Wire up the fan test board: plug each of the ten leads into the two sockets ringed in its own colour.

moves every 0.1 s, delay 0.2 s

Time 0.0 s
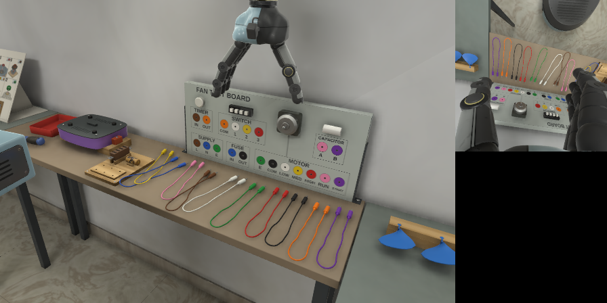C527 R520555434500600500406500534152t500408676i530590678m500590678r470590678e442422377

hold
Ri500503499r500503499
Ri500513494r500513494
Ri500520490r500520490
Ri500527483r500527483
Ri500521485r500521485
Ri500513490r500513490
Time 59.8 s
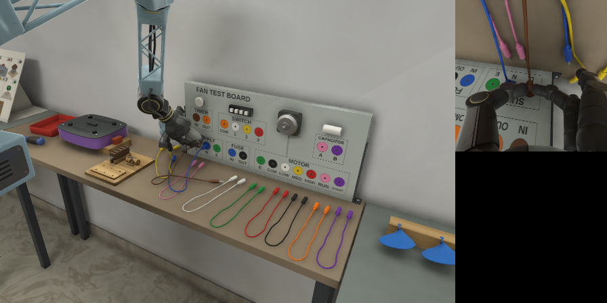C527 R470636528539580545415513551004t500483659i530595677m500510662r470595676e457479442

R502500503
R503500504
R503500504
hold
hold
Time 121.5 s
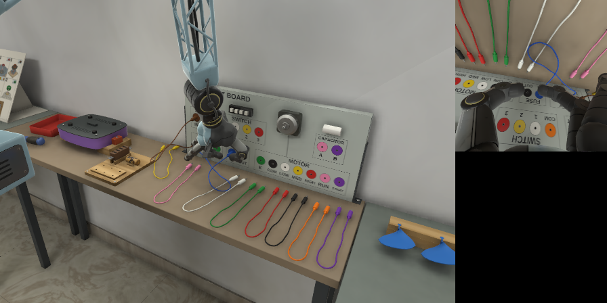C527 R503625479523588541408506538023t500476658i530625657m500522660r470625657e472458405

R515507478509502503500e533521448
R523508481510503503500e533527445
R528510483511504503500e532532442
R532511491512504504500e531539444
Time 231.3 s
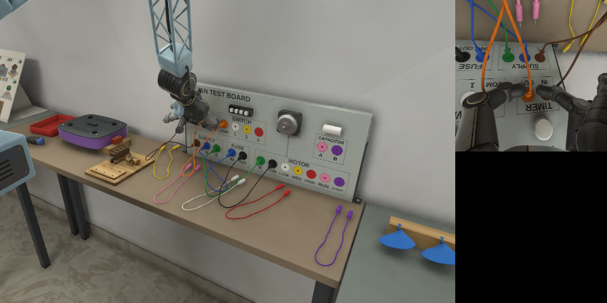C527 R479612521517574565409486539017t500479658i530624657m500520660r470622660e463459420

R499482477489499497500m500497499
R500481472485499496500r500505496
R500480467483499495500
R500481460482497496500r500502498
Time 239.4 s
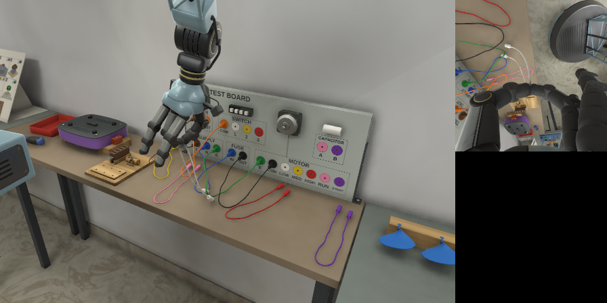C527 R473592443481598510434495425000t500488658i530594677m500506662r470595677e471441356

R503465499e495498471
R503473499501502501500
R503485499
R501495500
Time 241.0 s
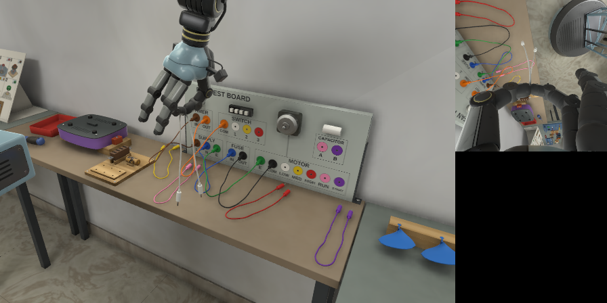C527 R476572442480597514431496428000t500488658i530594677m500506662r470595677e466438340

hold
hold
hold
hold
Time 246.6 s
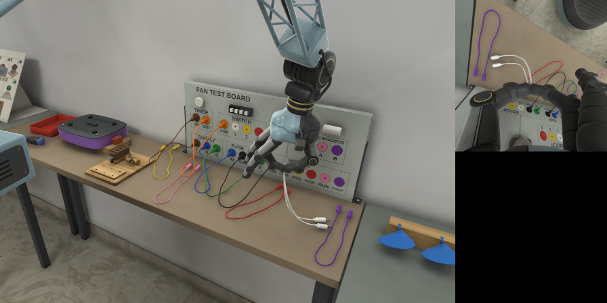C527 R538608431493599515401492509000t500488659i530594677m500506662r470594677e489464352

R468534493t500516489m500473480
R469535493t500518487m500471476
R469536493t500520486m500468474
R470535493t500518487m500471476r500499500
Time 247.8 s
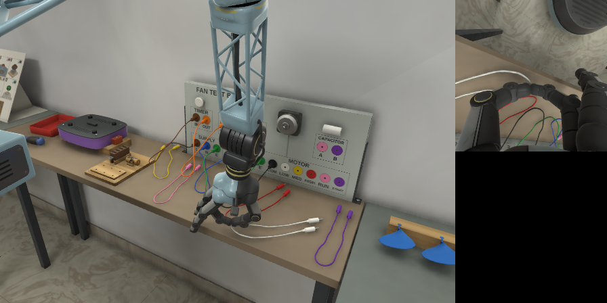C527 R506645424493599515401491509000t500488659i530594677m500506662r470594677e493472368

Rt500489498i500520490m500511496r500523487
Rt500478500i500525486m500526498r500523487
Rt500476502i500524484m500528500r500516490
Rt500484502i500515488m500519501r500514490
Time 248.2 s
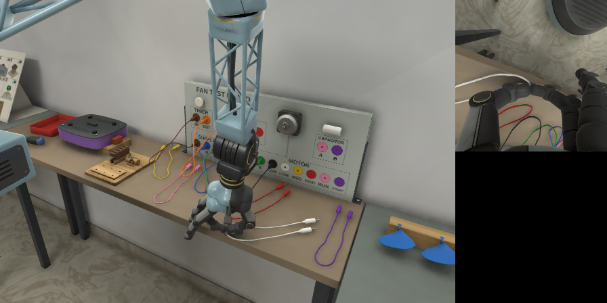C527 R503650423493599515401491509000t500487657i530599674m500507659r470600674e494474372

Ri500510492m500507500r500511491
hold
R500499500t500499500
R500493500t500500499r500505496
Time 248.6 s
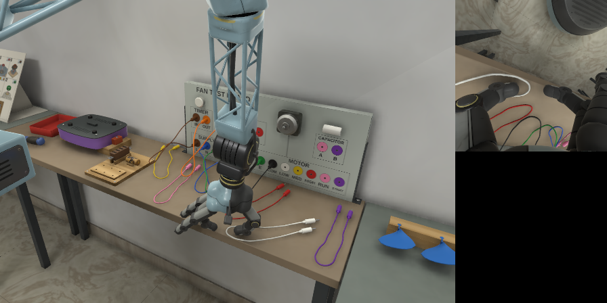C527 R503650423493599514401491509045t500465659i530623658m500533660r470623659e494474372

R500486500r500505496
R500481500501501500500
R501479501503502500500m500499500r500502498
R504477501505505500500t500499501m500500501
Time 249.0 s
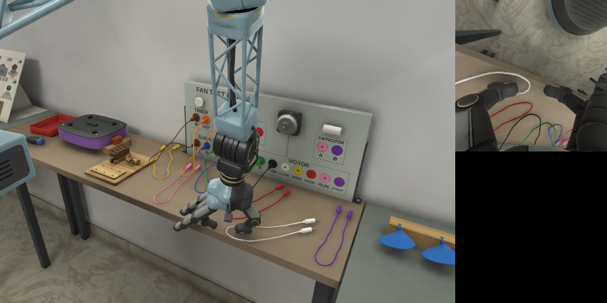C527 R503647423493599514401491509045t500464658i530625656m500533660r470623659e493472370

R507475501508508501500t500504499i500498502m500492497r500498501
R508473501510511501500t500499500i500499500m500499500r500500499
R508474500511511500500t500503500m500499501r500501499
R507477501510510499500i500502498
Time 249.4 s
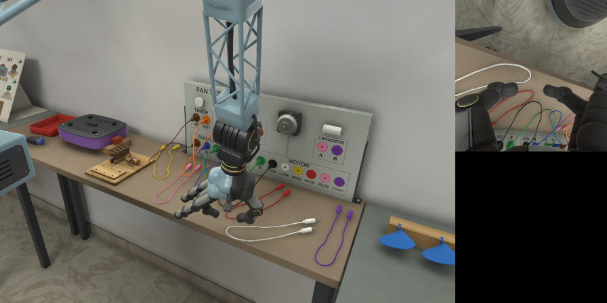C527 R504638424494598521402491515043t500465658i530625657m500531660r470624658e490466361

R505482501508508499500t500502500
R504489501505505500500
hold
hold
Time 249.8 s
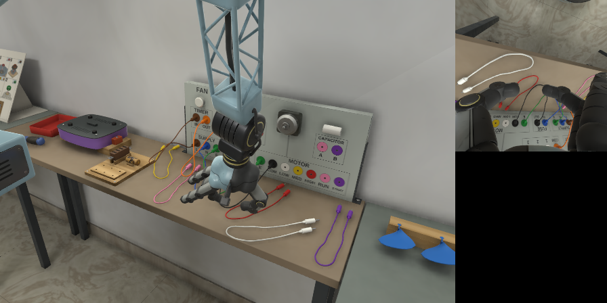C527 R507628425499594534405488528040t500467658i530622660m500530661r470625657e488462347

hold
R508502500502505499500t500502500i500502498m500498500
R518503501504510498500t500505500m500494500
R526504501506514497500t500505500
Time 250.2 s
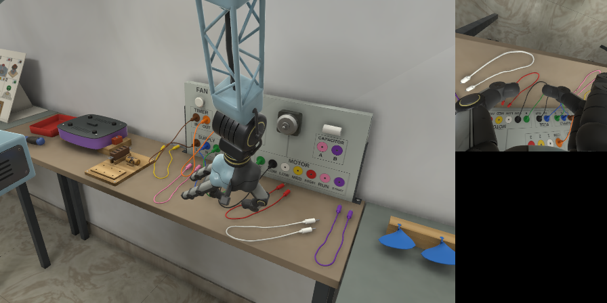C527 R508627425499593536405488530040t500467658i530623659m500530661r470625657e488463345

R529504501506515497500t500504500m500494500
R530504500506516496500t500503500m500496500
R530504500506517496500t500503500
R530505500506517495500t500503500
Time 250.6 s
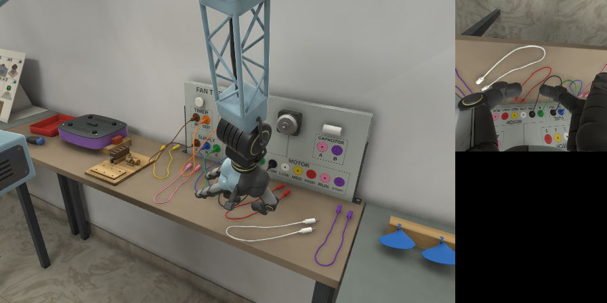C527 R517629425508591542411488545030t500471658i530622660m500525661r470625657e489464346

R530505500506517495500t500500499m500497499
R530504501506516494500t500504497i500500499m500491496r500496504
R530504501505516494500t500502500i500503497m500500499r500500501e504506521
R530504501505517494500i500505496m500503501
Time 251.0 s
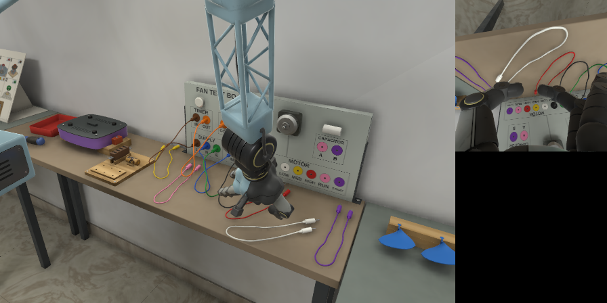C527 R530631426524586545424488563024t500474658i530622660m500522660r470625657e490466351

R530505501504517494500i500505496r500501499
R530505501504517493500i500504496m500502501
R529504502503516493500i500501499r500502498
R525504501503514494500i500502498
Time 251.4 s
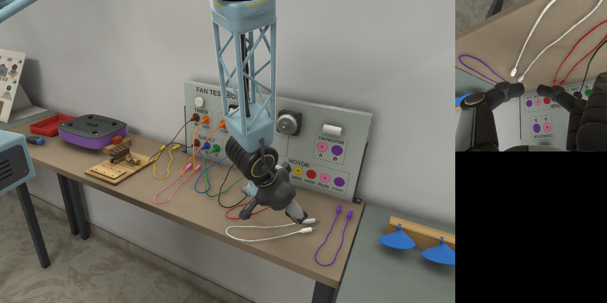C527 R543633426540580544439487579022t500476658i530624658m500521660r470623658e492469359

R521503501502512495500
R512502500
R504500501500503498500
R500499500
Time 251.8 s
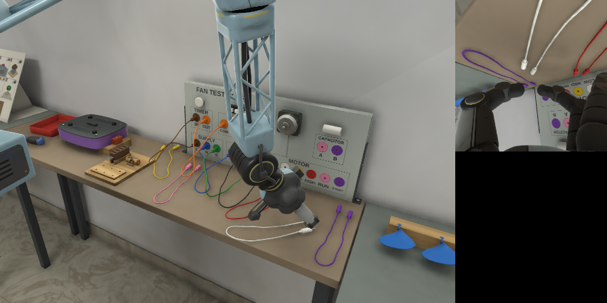C527 R554634426554575538455488589022t500476658i530623659m500521660r470623659e493473370

hold
hold
hold
R500509500501501500500e505509497
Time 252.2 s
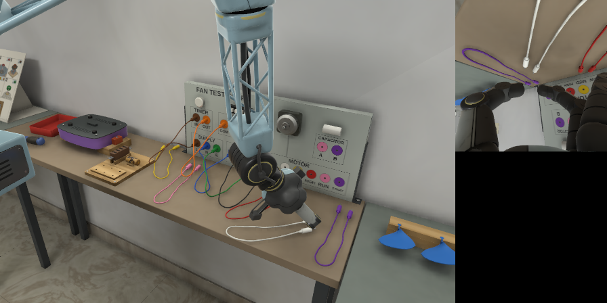C527 R555634426557574536458488590022t500476658i530623659m500521660r470623659e493473372

R501519499501502501500e509518497
R502527498501503502500e512525497
R502525499501503501500e511524500
R500522499e509521501
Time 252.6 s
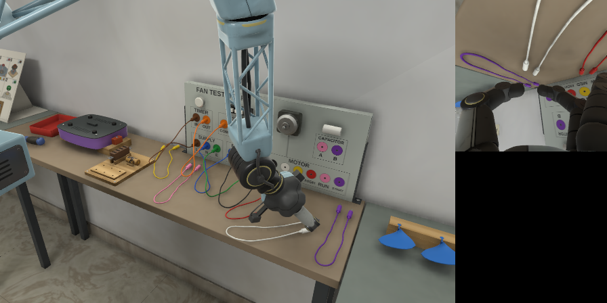C527 R555638426557574536459487590022t500476658i530623659m500521660r470623659e495477371

R500517500501501500500e506515502
R500510500
hold
hold
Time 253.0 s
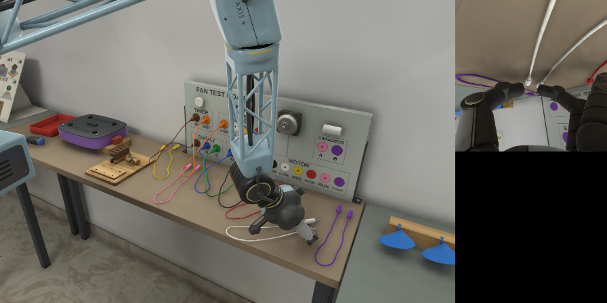C527 R556647426557574535462486591022t500476658i530623659m500521660r470623659e498485372

hold
R499503499
R498507499
R499509499
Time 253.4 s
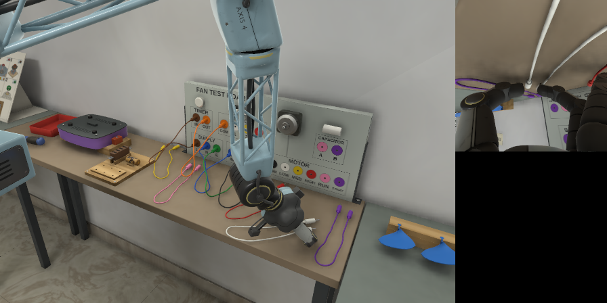C527 R556648426557574536462486591022t500476658i530623659m500521660r470623659e499486372

R500507500
hold
R499505501t500500501i500502498m500498500r500502498
Rt500503501m500495500
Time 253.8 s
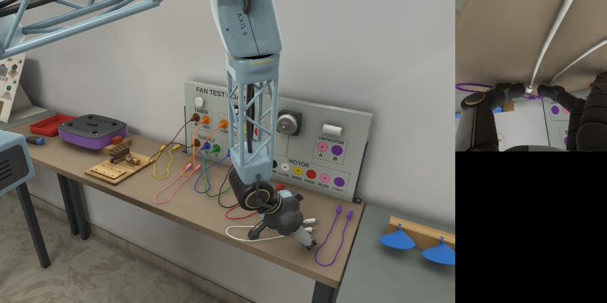C527 R556650425557574535462486591021t500477657i530623659m500521660r470623659e499488372

hold
Rm500495500
Rt500502502m500495500
Rt500502502m500495500
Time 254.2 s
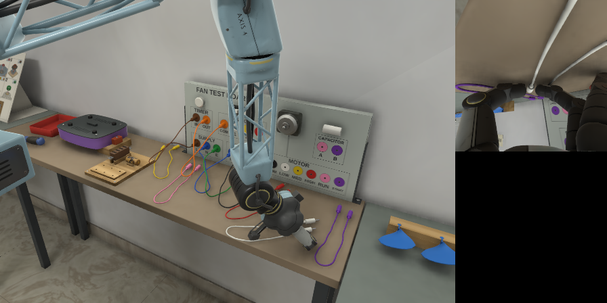C527 R556650425557574535462487591014t500480656i530622659m500517660r470622659e499488373

Rt500502501m500495500
Rt500503501m500495500
Rt500503501m500495500
Rt500502500i500502498m500495497r500502498
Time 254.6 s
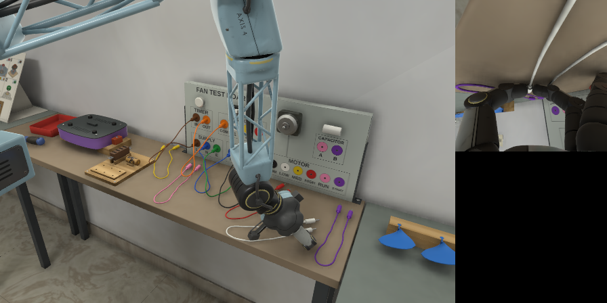C527 R556650425557574535462486591006t500482656i530622659m500512660r470622659e499488373

Rt500509495i500499501m500483488r500499501
Rt500516490i500495504m500473479r500495504
R499503502t500518489i500492506m500471477r500492506
R499499502t500519489i500491507m500469476r500492506
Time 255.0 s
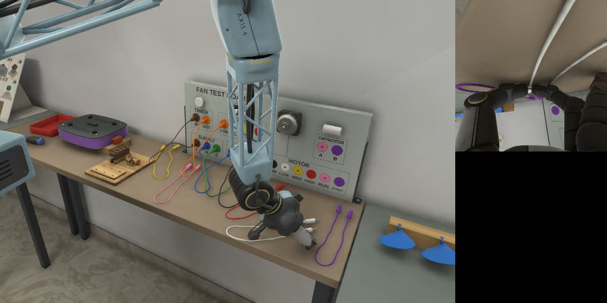C527 R556650425557574535462486591005t500482657i530621661m500511660r470620661e499488373

R499493501r500492506
R501486501i500492506r500492505
R501481501t500520486i500492505m500470477r500493505
R501481501t500518488i500493505m500475482r500494504e494484496
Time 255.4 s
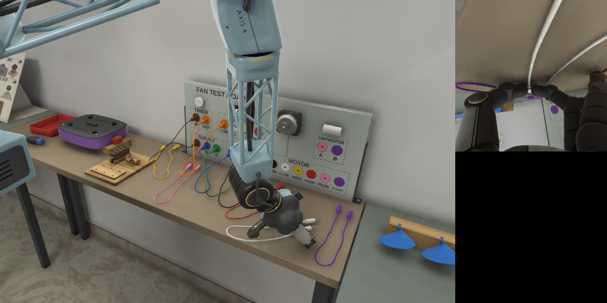C527 R555649425557574536462485591004t500482658i530614666m500510660r470611668e499487372

R501484500t500515490i500492505m500480486r500493504
R501490500t500512493i500492505m500485491r500497502
Rt500511493i500498501m500486492r500499500
Ri500500499
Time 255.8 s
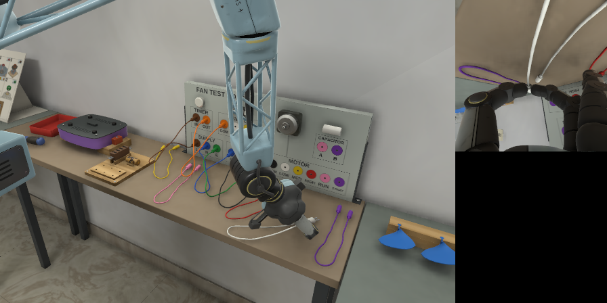C527 R556642425557574535462486591004t500482659i530604673m500509660r470602674e497480371

Ri500501499r500502499
R499497500500499500500i500498501r500498501
R497486501500498500500i500496502r500499500
R494472502500496500500r500501499
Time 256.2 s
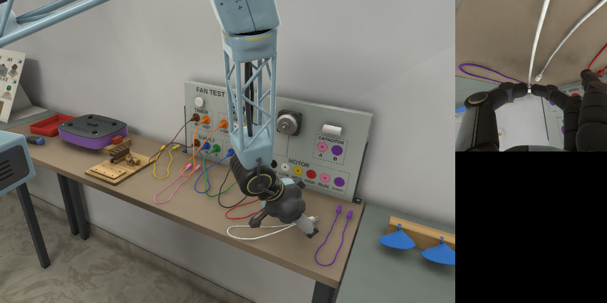C527 R556641426557574536462486591004t500482658i530603673m500510661r470604673e496480371

R490457504500494500500r500499500
R487448505500492500500i500498501r500497501e478457482
R485445507500491500500t500513492i500498501m500483489e474455478
R484446508500490500500t500515491m500480487r500496501e473458477
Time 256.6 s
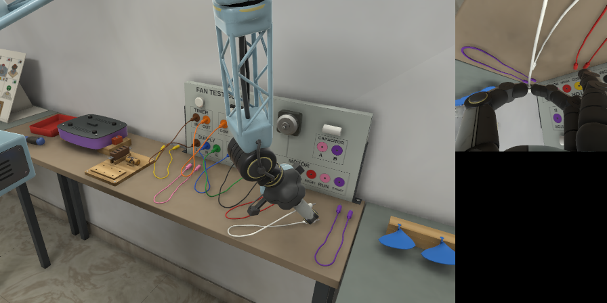C527 R553628427555574539456486589004t500482658i530599675m500510661r470601674e492471369

R480449513500489500500t500516489m500477484r500496502e473462479
R475453519501489501500t500518488i500499500m500474482e475466480
R467462526501488501500t500520486m500472479r500498501e479475484
R463471532502487502500t500521485i500499500m500471477e484482487
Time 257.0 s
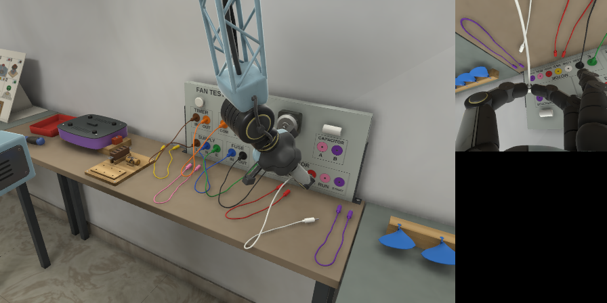C527 R545607431549574546444486582004t500482658i530597676m500510661r470596676e481453361

R460480536502487502500i500498500m500471478e491490492
R460486538502488502500
R459491540502488502500t500519486m500472480r500499500
R459495541502488503500t500518487i500499501m500475482
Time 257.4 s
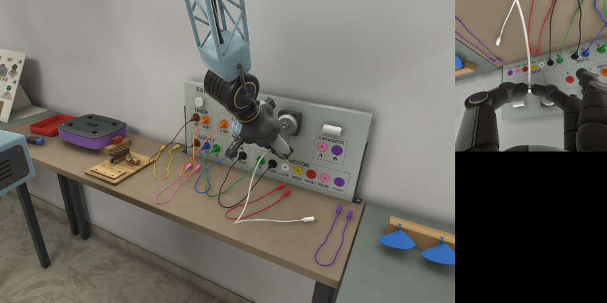C527 R530595444539574555431484571004t500482658i530594676m500510661r470594676e474444357

R461501542503489503500t500516489m500478485
R464508542503490503500m500477484
R466519540502492502500t500518487m500474482e514519524
R466526538502494502500t500515489i500499500m500479486r500499501e515521532
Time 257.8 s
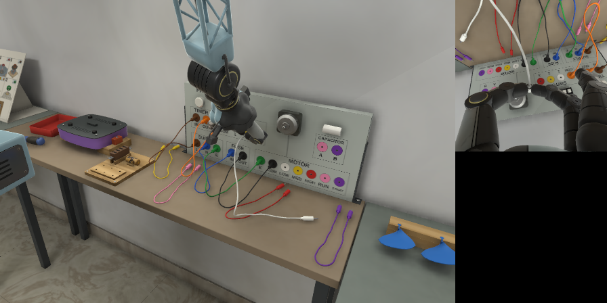C527 R513594461527573562422479559004t500482658i530594677m500510661r470593677e473444361

R465530536502496502500t500512492i500496501m500484490r500496502e514524537
R469529537501496502500t500511493i500499501m500486492r500498501
R483523540501497501500i500501500r500501500
R498515544501497501500t500512491i500502499m500483489
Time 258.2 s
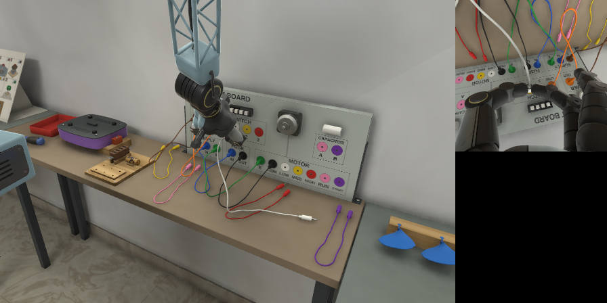C527 R499605477520572566418476552004t500482658i530591678m500510661r470591678e479452373

R510508541t500514490i500502499m500480486r500502499
R515502535t500516489m500477484r500501499
R515499529t500518487m500474481
R513499524t500519486m500471479
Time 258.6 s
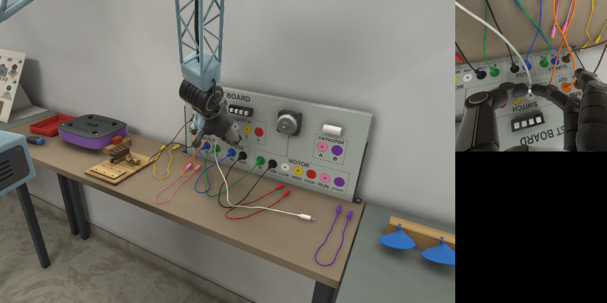C527 R499611494517572567417474549004t500482658i530593677m500510661r470593677e482461387

R508500515m500472479
Rt500516489i500497501m500476484r500497501
Rt500513491i500494502m500481488r500494503
R500499499t500510493i500496501m500486491r500496502
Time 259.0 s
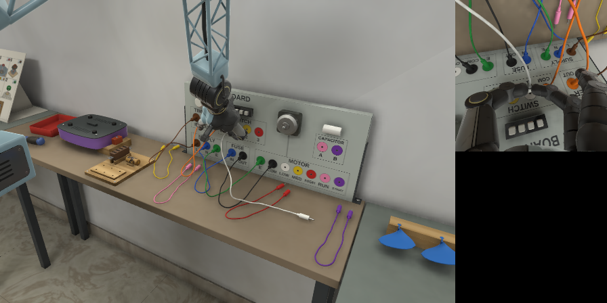C527 R503611502517572567417474549004t500483658i530593677m500510661r470593677e482464393

Ri500501500r500501500
Ri500503499
R500499502500499500500i500503499r500503498
R501499504501498499500
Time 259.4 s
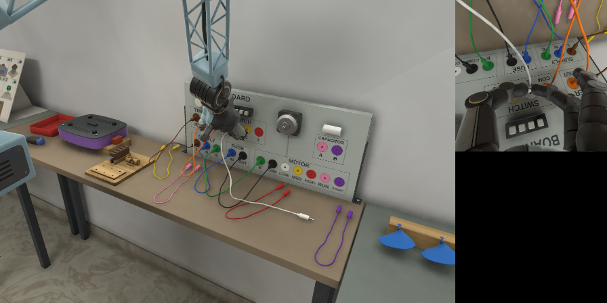C527 R503611502517572567417474549004t500482658i530591678m500510661r470591678e482464392

R503499506501497499500e508508493
R503499506i500502499r500502499
R504499506
R502500506501499500500
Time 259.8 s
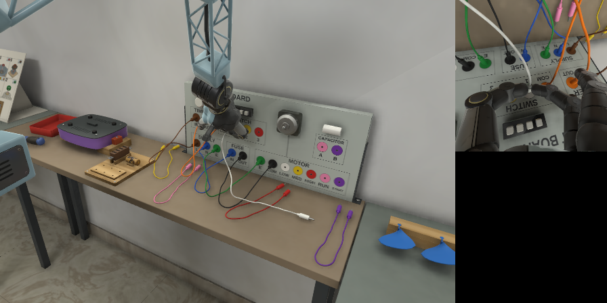C527 R504610504516571568415475546004t500483658i530593677m500510661r470593676e484466391

R502500505501498500500
R503501502501496500500m500485491
R502500501501495499500t500511493m500484490
R502499502501496499500t500513492m500480488r500501500
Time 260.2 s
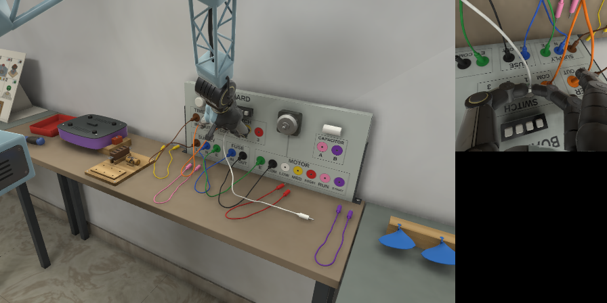C527 R505610506514571569414474544005t500483658i530594676m500511661r470594676e485468390

R502499504t500514491m500478485
R503499506t500516489m500475482
R503499506t500518488m500472479
Rt500520486m500469476
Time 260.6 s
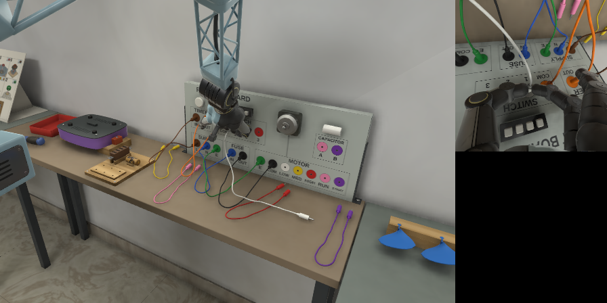C527 R506610506512570570412475540004t500483657i530594676m500511662r470595676e488470387

hold
hold
R500500501t500515490m500475483
R500500500t500505497m500491495
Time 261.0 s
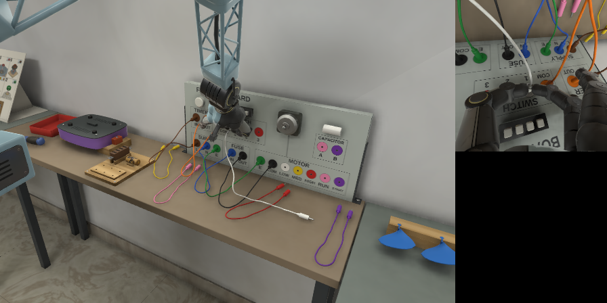C527 R506610507512570570412474540004t500483657i530594676m500511662r470595676e488471387

R499501499500499500500t500499500m500500501
R499502497500497500500m500501500
R497504496499496501500t500499500
R497506496499496501500t500498500m500502500
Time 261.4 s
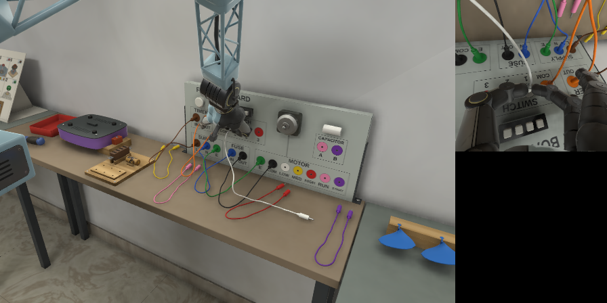C527 R506610507511570570412475539005t500482657i530594676m500511662r470595676e489471387

R497506499499497500500t500496500i500504498m500504500r500504498
R498505499t500494500i500515492m500508499r500515492
R499502500500499500500t500497500i500517491m500506498r500520488
R499501500i500516490r500519488
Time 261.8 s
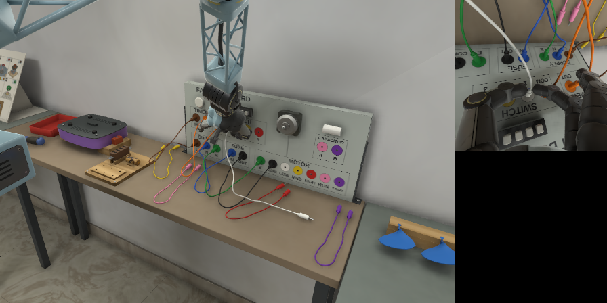C527 R505613506507571570410475535011t500480657i530596675m500514662r470597675e491474383

Rt500501500i500514490r500515489
Rt500503501i500514489m500498500r500511492
Rt500506501m500495500
Ri500505496
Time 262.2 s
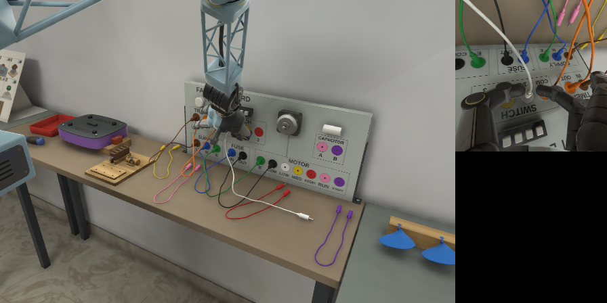C527 R504613506507571570410474535017t500478657i530617663m500519660r470620661e492475383

Rt500504500m500495500
Rt500504500m500495500
Rt500504500m500495500
Rt500504500m500495500
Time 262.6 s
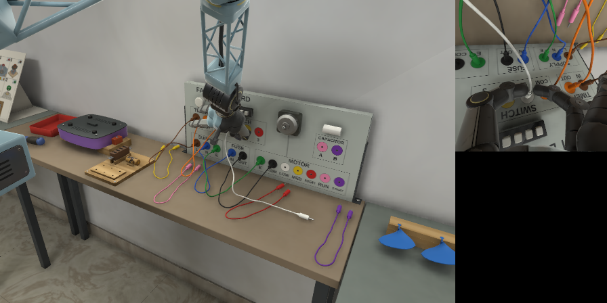C527 R504613506507571570410474535006t500483658i530625657m500513660r470625657e492475383

Rt500499500m500498500
Rt500503498i500498502m500494497r500499501
Rt500507495i500493506m500488493r500495504
Rt500511493i500493506m500484490r500492507
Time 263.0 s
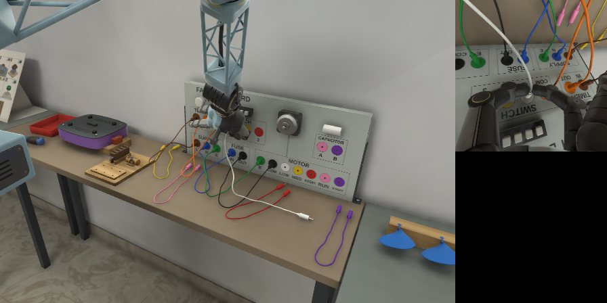C527 R504613506507571570410474535002t500485659i530625657m500510661r470625657e492475383

Ri500492506r500493506
Rt500509495i500492506m500488493r500492506
R500499502t500505497i500492506m500493496r500491506
R501499503i500492505r500492505
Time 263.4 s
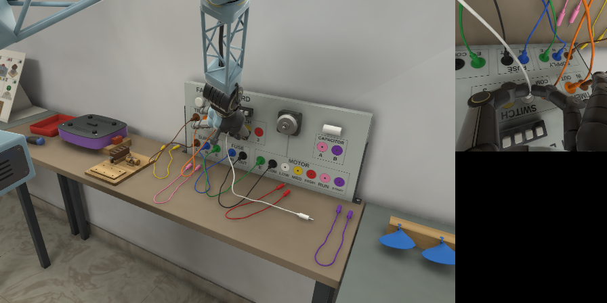C527 R504613506507571570410474535000t500486658i530616664m500508659r470617663e492475383

R502500505t500506497i500492505m500492496r500492505
R503500506t500507497i500492505m500490495r500492505
R504499508t500508496i500492505m500488494r500492505
R505499510t500509496i500493504m500487493r500494503
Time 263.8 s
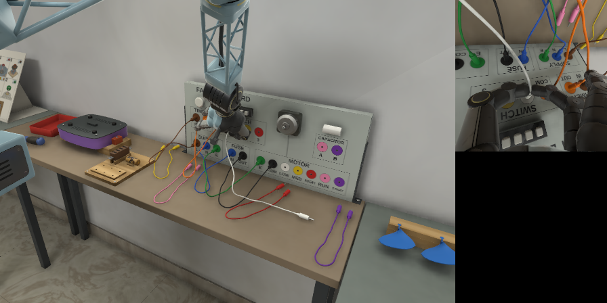C527 R504613506507571570410474535000t500486657i530606670m500509659r470607671e492475384

R505499510t500510495m500485492
R504501508m500484491r500498501
R504500509t500510495i500498501r500497501
R505500510i500498501
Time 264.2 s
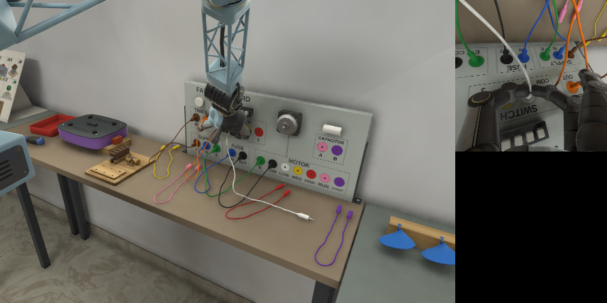C527 R505613507507571570410474535000t500486657i530599675m500508658r470599675e492476384

R504500510r500497501
hold
hold
hold
